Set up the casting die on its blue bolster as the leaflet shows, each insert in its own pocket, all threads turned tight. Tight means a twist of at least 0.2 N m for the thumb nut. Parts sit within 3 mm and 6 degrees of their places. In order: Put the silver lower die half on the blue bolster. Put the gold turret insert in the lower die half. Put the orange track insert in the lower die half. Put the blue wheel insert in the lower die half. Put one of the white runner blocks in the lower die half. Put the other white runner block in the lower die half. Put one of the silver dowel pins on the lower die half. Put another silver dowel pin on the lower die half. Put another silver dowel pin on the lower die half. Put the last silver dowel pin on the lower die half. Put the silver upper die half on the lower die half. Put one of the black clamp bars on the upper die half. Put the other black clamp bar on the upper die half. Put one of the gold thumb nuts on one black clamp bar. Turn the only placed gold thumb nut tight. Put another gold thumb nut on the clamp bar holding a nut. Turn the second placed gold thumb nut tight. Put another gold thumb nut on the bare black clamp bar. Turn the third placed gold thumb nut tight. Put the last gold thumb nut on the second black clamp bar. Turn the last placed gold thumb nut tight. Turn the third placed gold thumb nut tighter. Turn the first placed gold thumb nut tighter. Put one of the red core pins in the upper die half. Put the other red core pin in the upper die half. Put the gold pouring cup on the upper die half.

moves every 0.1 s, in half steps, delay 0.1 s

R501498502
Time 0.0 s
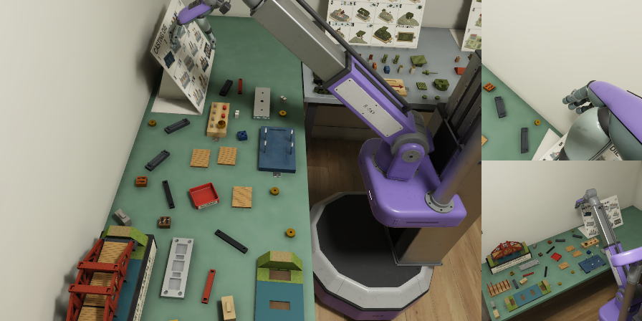C549 R467650497500600500400500499093t515490622i521603619m504605623r487605619l472601598e514615498

R501496502
R503490500e500492500
R503482500e502484499
R503472500e500474500
R501464502e500466503
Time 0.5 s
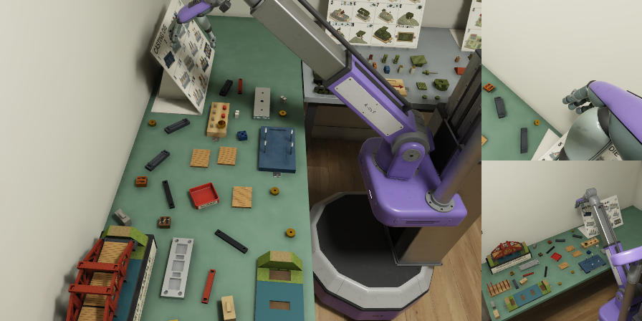C549 R467648497500600500400500499093t515490622i521603619m504605623r487605619l472601598e514614498

R501454502e500456500
R501450502e500452500
R503452500e500454500
R503452500e500454500
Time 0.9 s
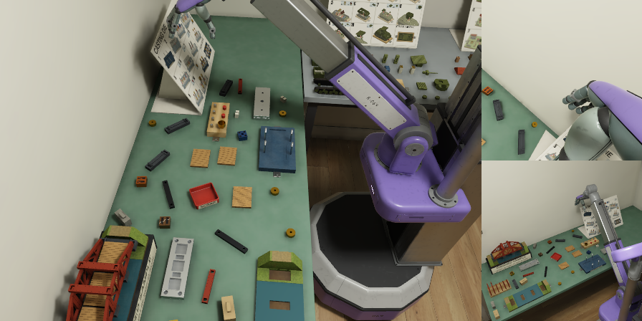C549 R467640497500600500400500499093t515490622i521603619m504605623r487605619l472601598e514606498

R503452500e500454500
R501448502e500450500
R501456502e498458501
R503458500e500460500
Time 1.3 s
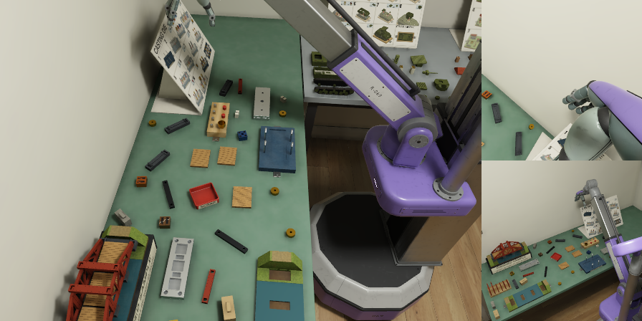C549 R467631497500600500400500499093t515490622i521603619m504605623r487605619l472601598e514596498

R503456500e502456499
R503450500e500452500
R501450502e500452503
R501452502e501452502
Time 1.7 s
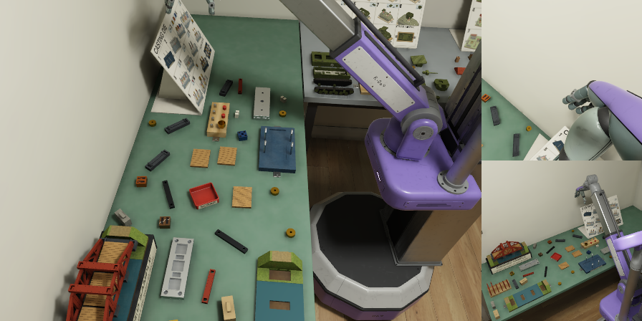C549 R467622497500600500400500499093t515490622i521603619m504605623r487605619l472601598e514587498

R501452502e501452502
R503448500e500450500
R503448500e500450500
R503446500e501448502
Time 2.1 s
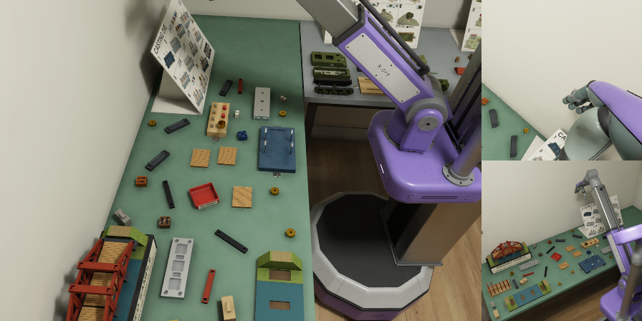C549 R467612497500600500400500499093t515490622i521603619m504605623r487605619l472601598e514578498

R501448502e500450503
R501450502e498452501
R503452500e500454500
R503452500e503452500
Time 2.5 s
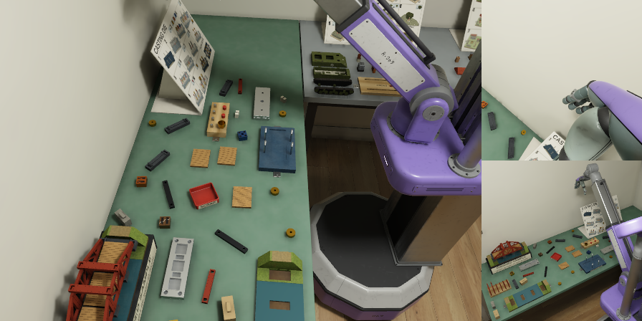C549 R467603497500600500400500499093t515490622i521603619m504605623r487605619l472601598e514568498

R503448500e500450500
R501450502e501450502
R501448502e500450503
R502452503e500454500
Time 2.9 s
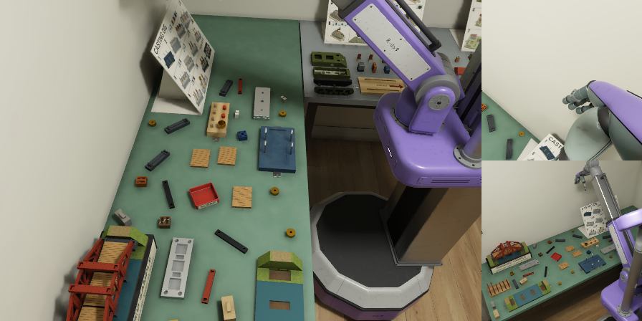C549 R467594497500600500400500499093t515490622i521603619m504605623r487605619l472601598e514559498

R504458502e500460500
R503458500e503458500
R503454500e500456500
R503450500e500452500
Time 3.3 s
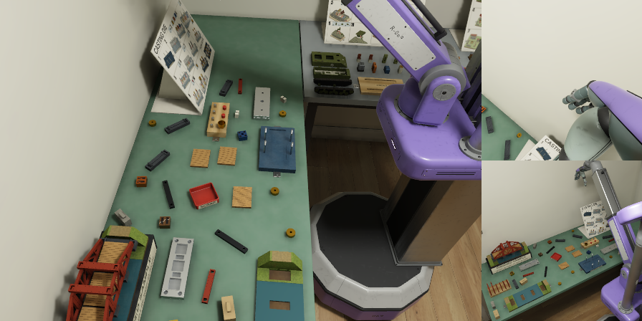C549 R467584497500600500400500499093t515490622i521603619m504605623r487605619l472601598e514550498

R503452500e500454500
R501458502e500458500
R501468502e500468500
R501476502
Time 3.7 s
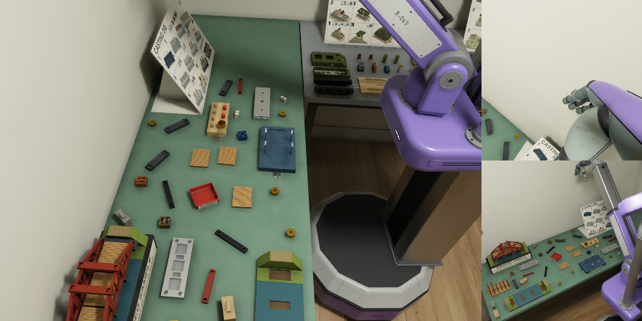C549 R467576497500600500400500499093t515490622i521603619m504605623r487605619l472601598e514541498

R503484500e500486500
hold
hold
hold
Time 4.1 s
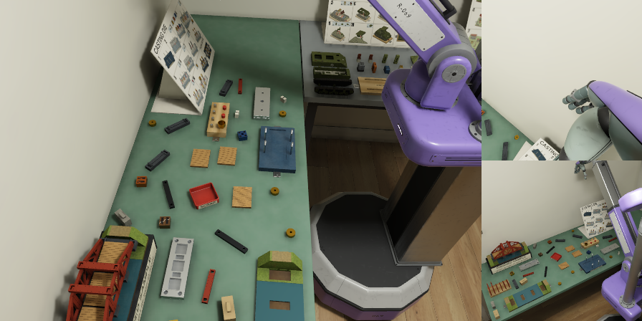C549 R467573497500600500400500499093t515490622i521603619m504605623r487605619l472601598e514538497

hold
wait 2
Ri501500500m501500500r500487503l500496502
Ri502500500r500461499l501477507
Rm502500500r502436478l506450499
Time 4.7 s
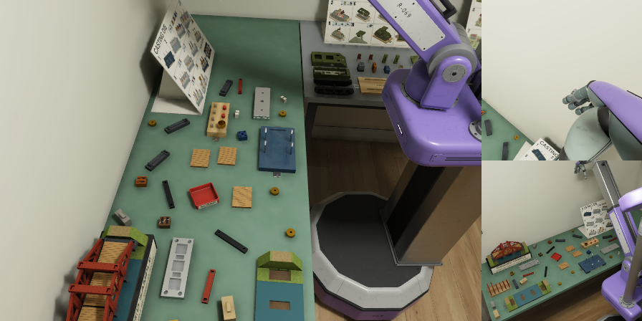C549 R467573497500600500400500499093t515490622i522603619m504605623r487599621l472599600e514538497

Rr503443462l509441480
Ri501500500r503465461l508454468
Rr502488476l505478474
hold
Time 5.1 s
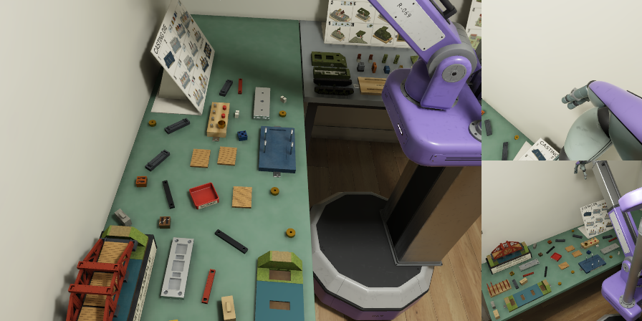C549 R467573497500600500400500499093t515490622i524603619m506605623r490533585l480536581e514538497

Rt500501500m500499500r501499496l502499493
R504514499t500505500i500496501m500496500
R505534496t500508500i500493502m500492500
R507558492t500510500i500491503m500490500
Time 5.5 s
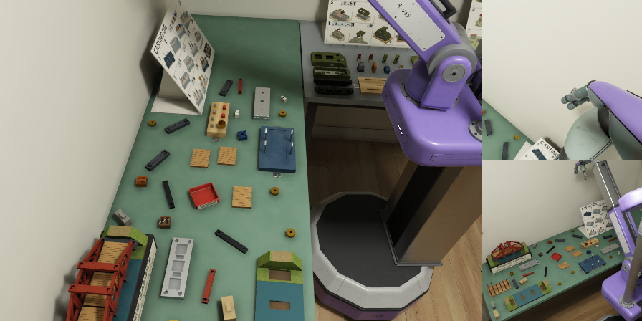C549 R467574496500600500400500499093t515493622i524601620m506603623r492532579l481533571e515539497

R507578490t500511500i500493502m500489500
R509602486t500505500i500493502m500495500
R510618483t500504500i500498501m500495500
R510630480t500503500i500497501
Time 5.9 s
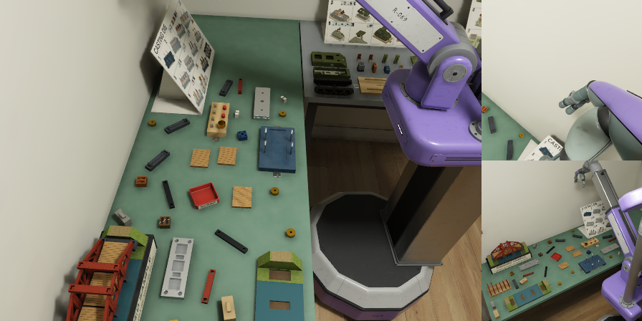C549 R468588494500600500400500499074t515503622i524593622m506592623r492532578l482533571e516552495

R512634479t500504500i500495501r500499499
R512634479t500498500i500499500
R513634480t500501500i500499500
R511634482t500510500i500496501m500494500r500500498l501499499
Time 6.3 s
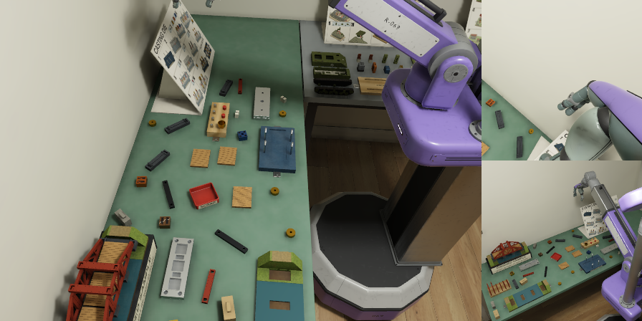C549 R470618490500600500400500499069t515505622i524589623m506590623r492531578l482533570e520576491

R510632480t500499500i500501500m500499500r499500500l501500500
R512632479t500499500i500501500
R512634479
R513634480l500500501
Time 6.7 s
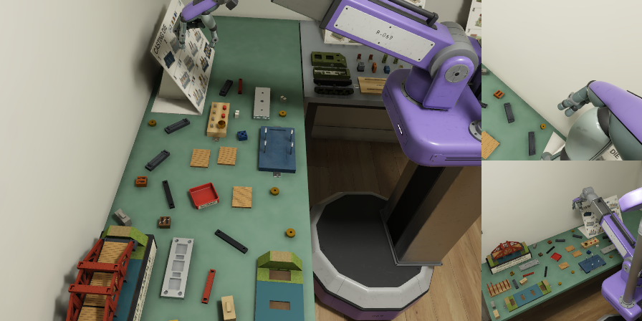C549 R472641486500600500400500498066t515507622i524589623m506588623r491531578l482532570e523599488

R510634480
R512632479
R512632479
R513632480
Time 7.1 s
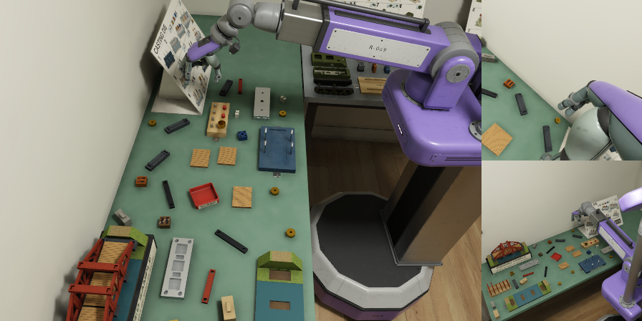C549 R474672481500600500400500498067t515506622i524589623m506589623r491531578l481532570e526622484

R511634482
R510634480
R510630480
R511622482
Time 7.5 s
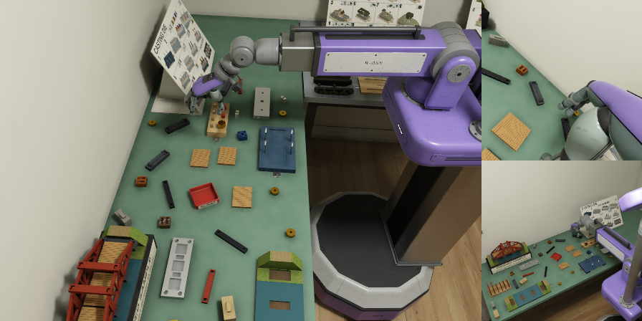C549 R475699477500600500400500498067t515506622i524589623m506589623r491531578l481532570e528644481

R511608484
R508586487
R506568491
R504540495
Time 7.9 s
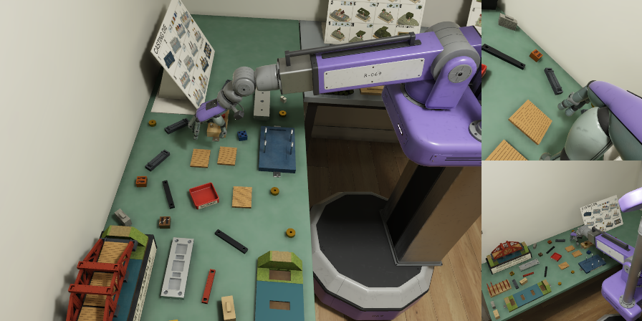C549 R477719474500600500400500498067t515506622i524589623m506589623r491531578l481532570e529662478

hold
hold
hold
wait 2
R501496502
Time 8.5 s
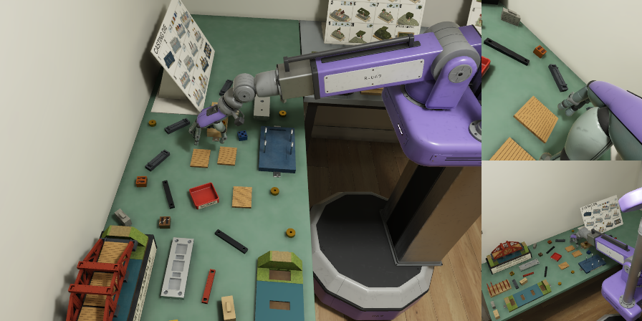C549 R477723473500600500400500499067t515506622i524589623m506589623r491531578l481532570e529666477

hold
hold
hold
B500501500
B501506499
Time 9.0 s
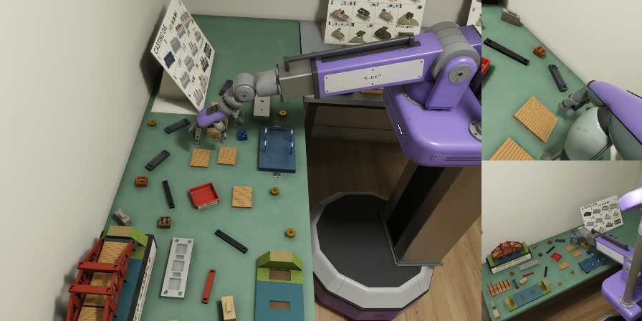C549 R477722473500600500400500499067t515506622i524589623m506589623r491531578l481532570e529666477

B502514499
R502498499 B502523498
B503531497
B504540496
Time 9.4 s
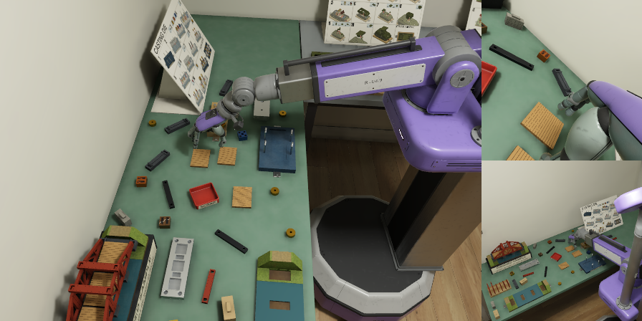C549 R477722469500600500400500499067t515506622i524589623m506589623r491531578l481532570e529666472

B505547495
B506553495
B506557495
B507562494
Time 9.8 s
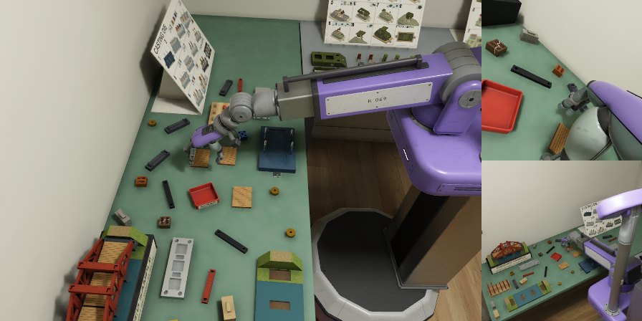C549 R475722449500600500400500500067t515506622i524589623m506589623r491531578l481532570e527666455

B507566493
B507569493
B508571493
B508571493
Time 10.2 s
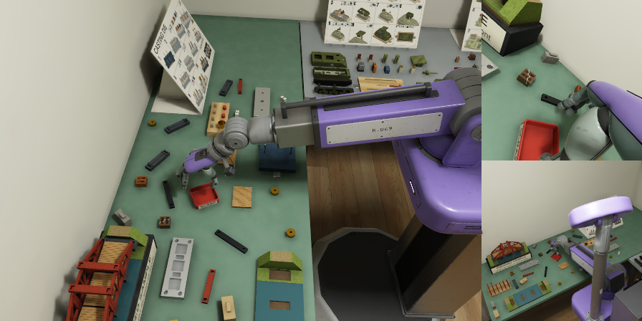C549 R471722424500600500400500502067t515506622i524589623m506589623r491531578l481532570e524666429

B508570493
B507568493
B507566494
B507562494
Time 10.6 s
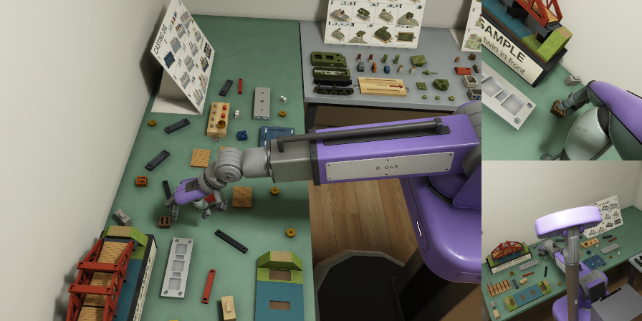C549 R467722397500600500400500505067t515506622i524589623m506589623r491531578l481532570e520666402

B506557494
B505551495
B505545496
B504538496
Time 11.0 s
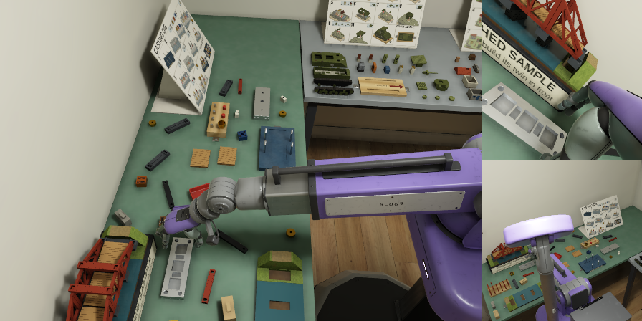C549 R464722376500600500400500506067t515506622i524589623m506589623r491531578l481532570e517666379

B503530497
B502522498
B502514499
hold
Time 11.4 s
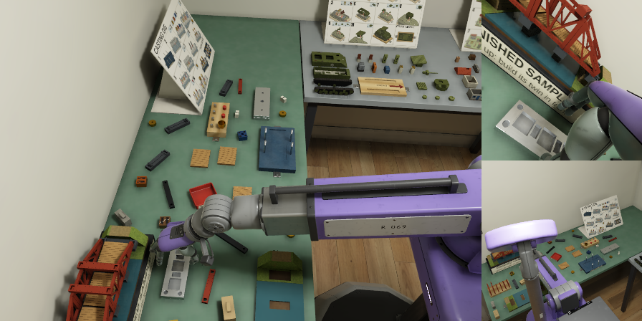C549 R462722366500600500400500507067t515506622i524589623m506589623r491531578l481532570e514666367

hold
hold
hold
R501502502
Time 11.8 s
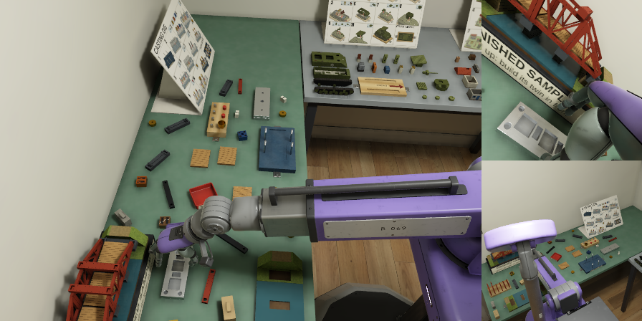C549 R462722366500600500400500507067t515506622i524589623m506589623r491531578l481532570e514666365

R502514509
R501528514500502500500
R500524513
hold
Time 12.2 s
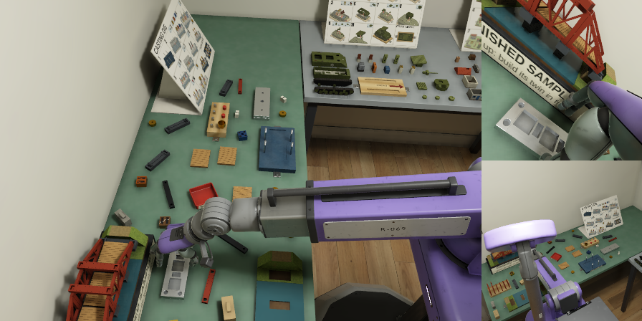C549 R462726367500600500400500508067t515506622i524589623m506589623r491531578l481532570e514668366

hold
hold
R505512506
R506524511
R506534511
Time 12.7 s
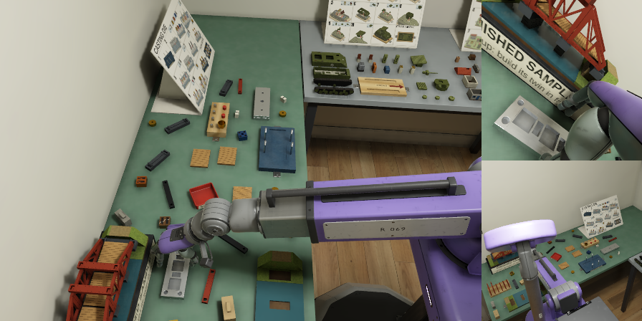C549 R461727368500600500400500508067t515506622i524589623m506589623r491531578l481532570e514670367

R505534506
R502528503
R501518502
hold
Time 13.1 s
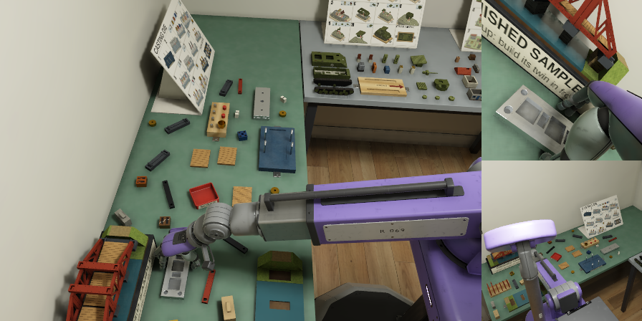C549 R462734369500600500400500508067t515506622i524589623m506589623r491531578l481532570e514676368

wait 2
Rt500502500m500498500
Rt500506500i500497500m500495500
hold
Rt500504500i500496500m500495500
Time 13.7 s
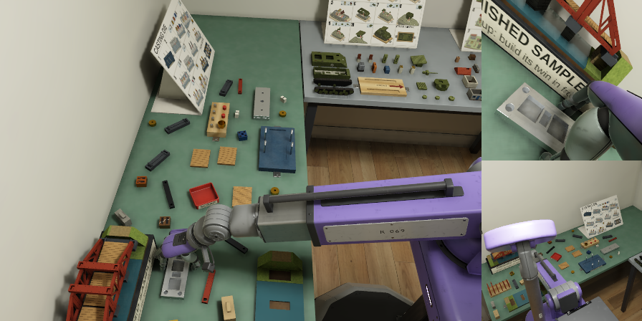C549 R462735369500600500400500508064t515508622i524588623m506587623r491531578l481532570e514677368

Ri500495500m500495500
Ri500495500m501500500
Rt500501500i500495500m500501500
Rt500499500i500499500m500499500
Rt500508499i500496500m500494499r501500498l501500499
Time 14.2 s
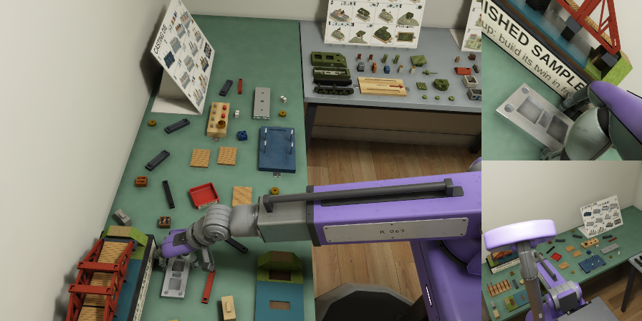C549 R462735369500600500400500508056t515512622i524583623m506583623r491531578l481532570e514677368

Rt501516497i499492500m500490498r501499496l502499496
R503496500t501521496i499489500m500488498
R503486500i499489500r500499496l502500496
R501474502t501520496i499487499m500487498r500499496l502500496
R501458504i499488499r500499496l501500496
R504444509t501521496r500499496l501499496
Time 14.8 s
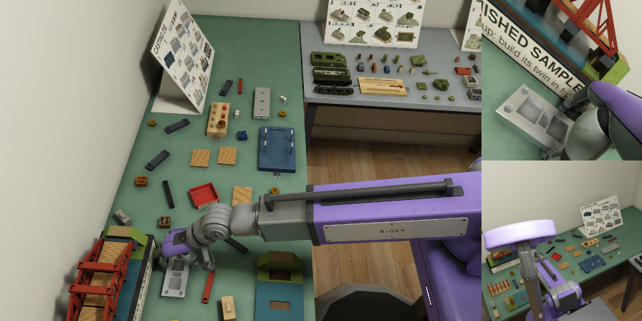C549 R462733369500600500400500508053t515513622i524581623m506581623r492530574l483531565e514675368

R509428518m499489498r500499496l500499496
R514422532r500499496l501500496
R522422553r500499496
R530428575i499490499r500499496l500500498
